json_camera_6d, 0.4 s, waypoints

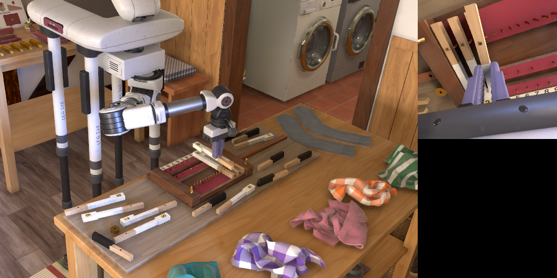R 30 53 1798, -7 87 50, -75 28 -60, 11. Base. Camera 1043, 7 -86 -50
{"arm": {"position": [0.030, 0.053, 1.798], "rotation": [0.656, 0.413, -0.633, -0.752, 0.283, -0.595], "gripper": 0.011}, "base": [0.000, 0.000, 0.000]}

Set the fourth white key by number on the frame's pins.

{"arm": {"position": [0.020, 0.067, 1.799], "rotation": [0.710, 0.387, -0.588, -0.701, 0.315, -0.640], "gripper": 0.007}, "base": [0.000, 0.000, 0.000]}
